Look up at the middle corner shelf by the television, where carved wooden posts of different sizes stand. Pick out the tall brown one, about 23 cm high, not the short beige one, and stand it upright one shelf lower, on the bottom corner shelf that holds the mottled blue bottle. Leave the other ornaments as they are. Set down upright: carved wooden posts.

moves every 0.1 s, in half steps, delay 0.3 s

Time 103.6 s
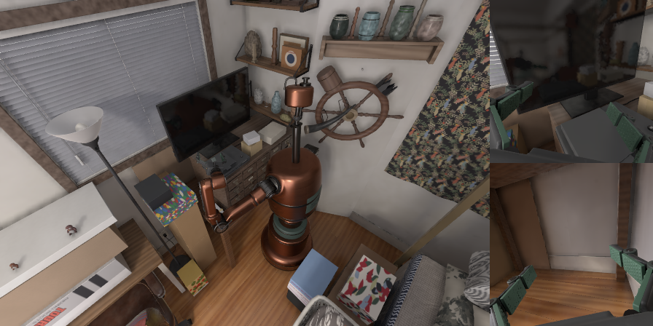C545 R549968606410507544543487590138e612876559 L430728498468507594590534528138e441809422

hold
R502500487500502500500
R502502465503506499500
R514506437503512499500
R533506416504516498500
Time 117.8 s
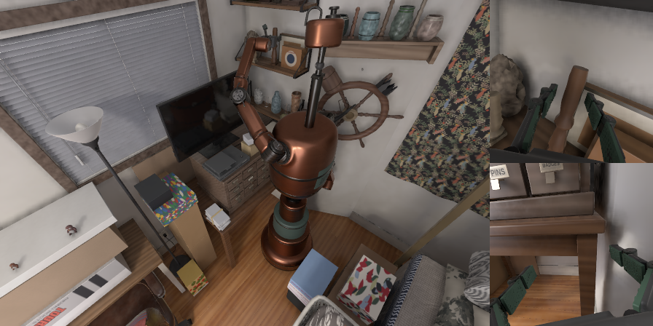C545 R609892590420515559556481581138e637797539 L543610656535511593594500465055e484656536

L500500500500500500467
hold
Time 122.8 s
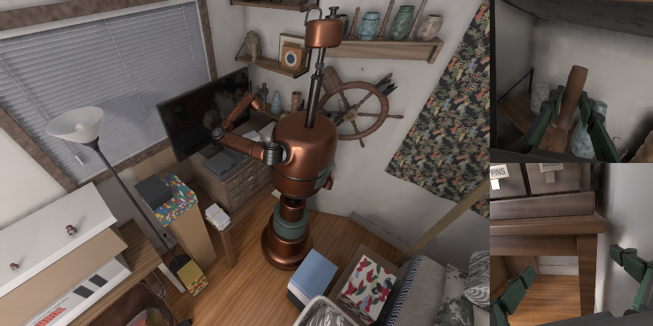C545 R609892590421515559556481581138e637797538 L525698645526510596597500474032e449710517

L510522546e529506532
Re501500498 L507528526e519516518
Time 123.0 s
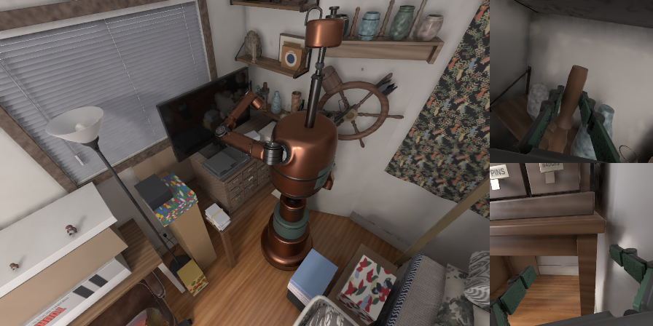C545 R609892590421515559556481581138e637797539 L528700652526510596597500474032e453710523

L502530511e508522506
L499524502e504520501
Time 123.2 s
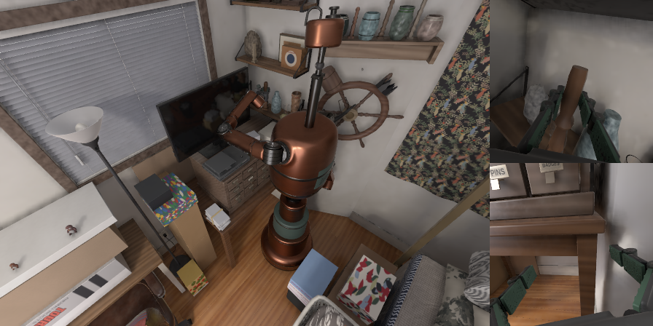C545 R609892590420515559556481581138e637797539 L529702658526510596597500474032e457710527

L498514499e501512498
Le502504501
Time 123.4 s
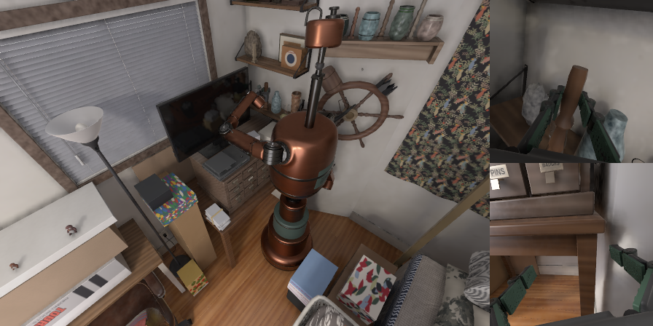C545 R609892590420515559556481581138e637797538 L530705660526510596597500474032e459711529

hold
hold
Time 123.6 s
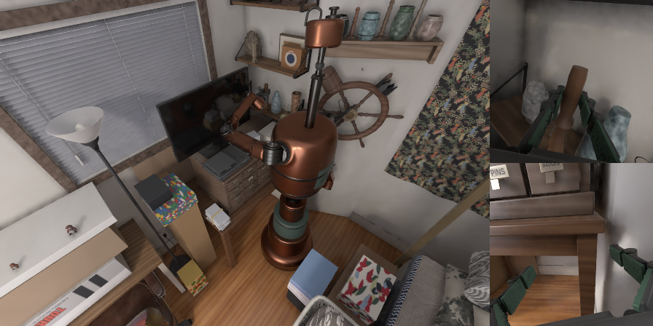C545 R609892590421515559556481581138e637797538 L529707660526510596597500474032e459713529

hold
L498502499500498500522
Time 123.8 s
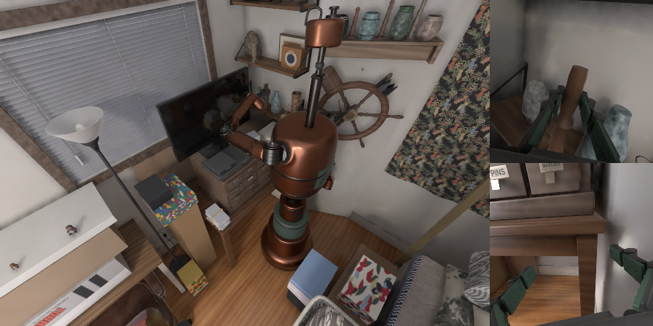C545 R609892590421515559556481581138e638796539 L530707660526510596597500474032e459713529

hold
hold
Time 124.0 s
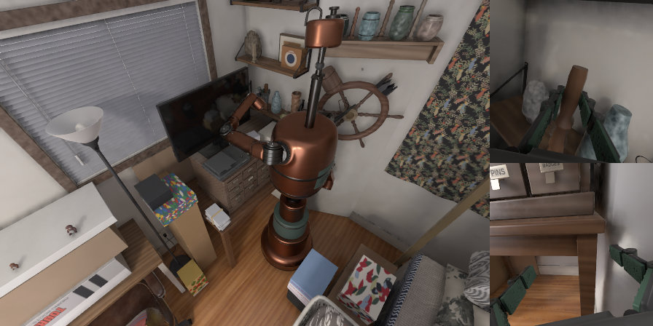C545 R609892590420515559556481581138e637797539 L530707660526510596597500474032e459713529

hold
hold
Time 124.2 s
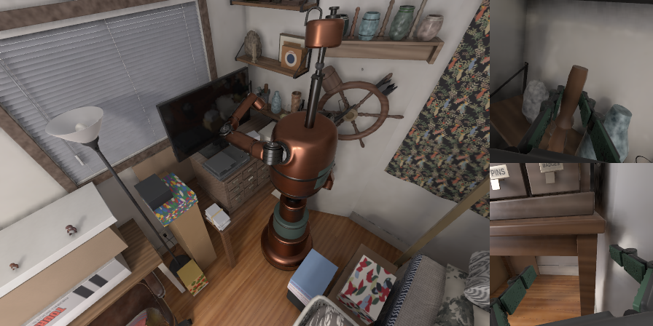C545 R609892590420515559556481581138e637797539 L530707660525510596597500475034e459713529

hold
L499498497
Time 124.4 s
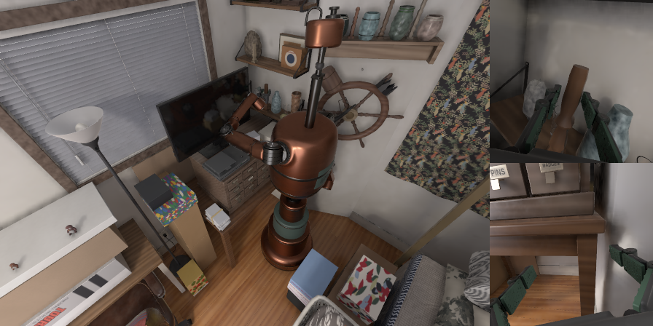C545 R609892590420515559556481581138e637797538 L529707660525510596597500475049e459714529

L498496484
L492492468
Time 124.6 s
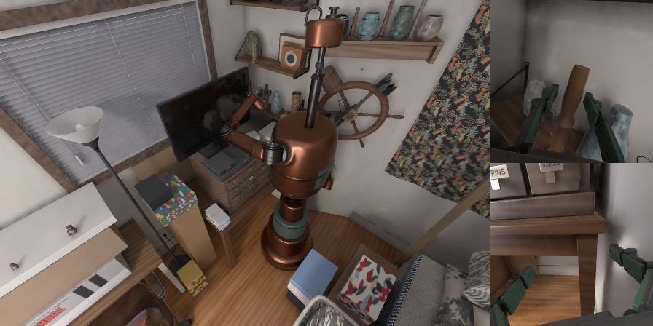C545 R609892590420515559556481581138e637797538 L529707660525510596597500475054e459714529

L486488445
L479486428e459498453
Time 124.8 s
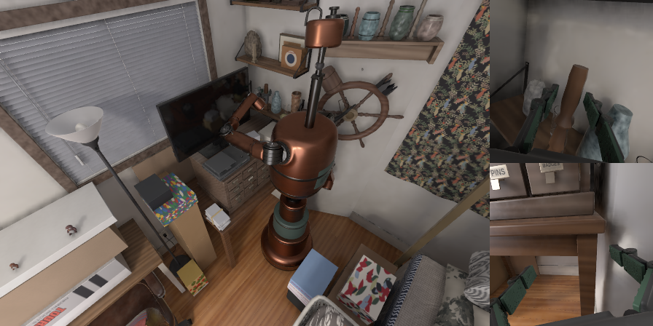C545 R609892590420515559556481581138e637797538 L529707660525510596597500475054e459714529

L478480408e451498440
Re499500502 L474478396500502500536
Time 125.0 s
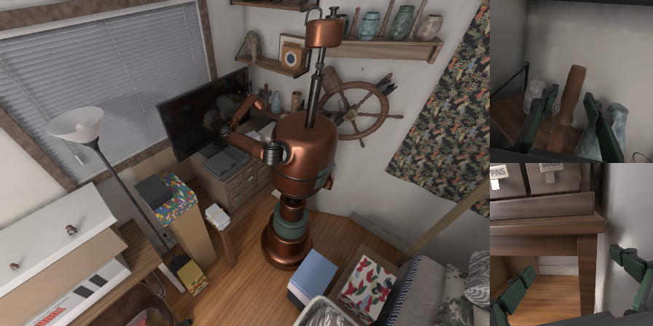C545 R609892590420515559556481581138e637797538 L529707657525510596597500475054e458714528

L473478393
L474478398
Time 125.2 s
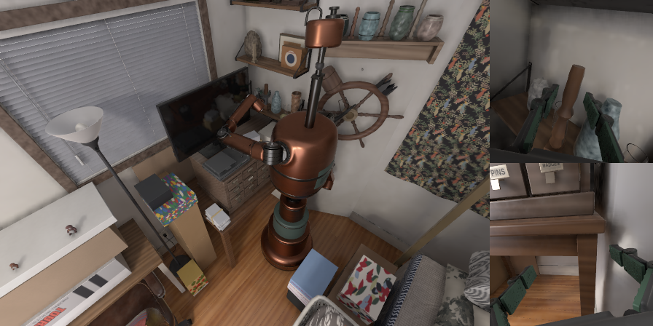C545 R609892590420515559556481581138e637797539 L527705651525510596597500475054e455715524

L479482416
L486488435
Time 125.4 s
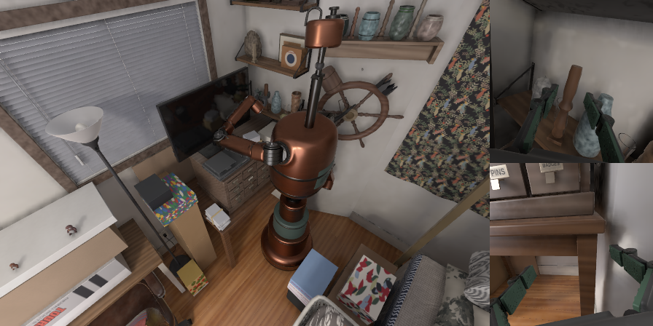C545 R609892590420515559556481581138e637797538 L525704642525510596597500475059e450715518

L492492461
hold
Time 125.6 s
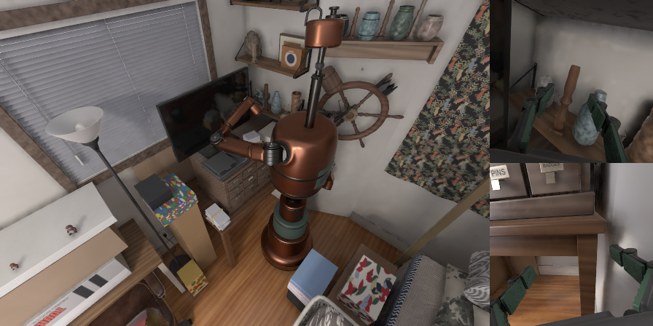C545 R609892590420515559556481581138e637797539 L522702633525510596597500475075e446715511

hold
hold
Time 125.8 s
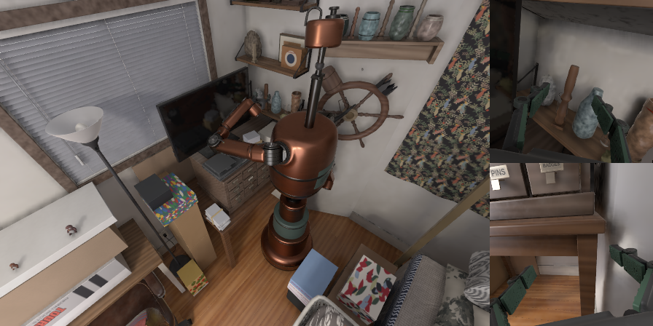C545 R609892590420515559556481581138e637797539 L521701628525510596597500474090e443715507

hold
hold
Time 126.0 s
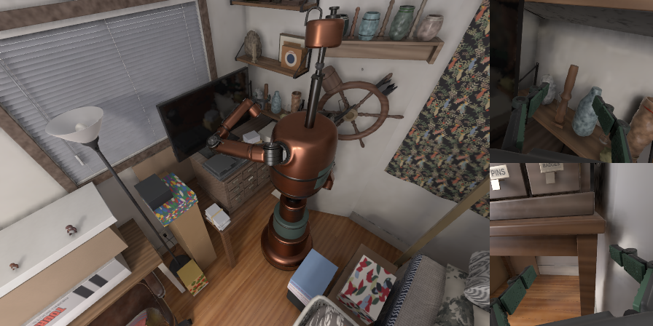C545 R609892590420515559556481581138e637797539 L521700626525510596597500474090e442715505

hold
hold
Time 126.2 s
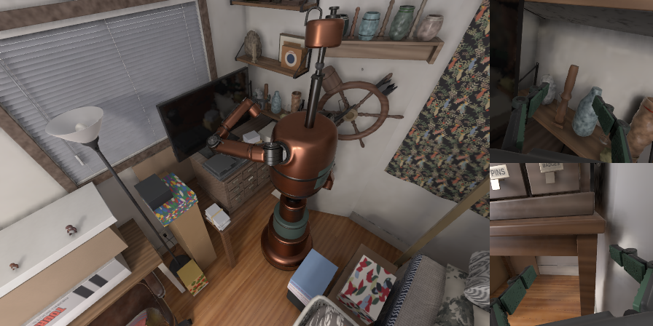C545 R609892590420515559556481581138e637797539 L521700627525510596597500474090e442715505

hold
hold
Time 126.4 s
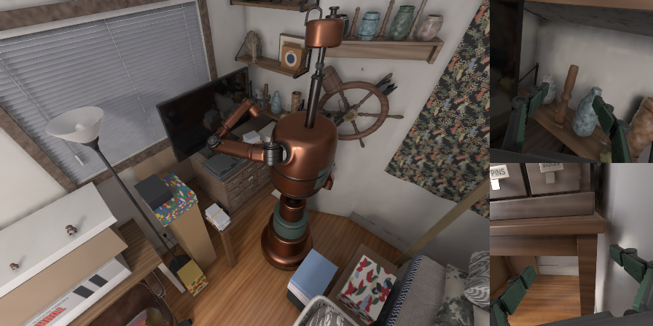C545 R609892590420515559556481581138e637797539 L521700626526510596597500474090e442715505

hold
hold
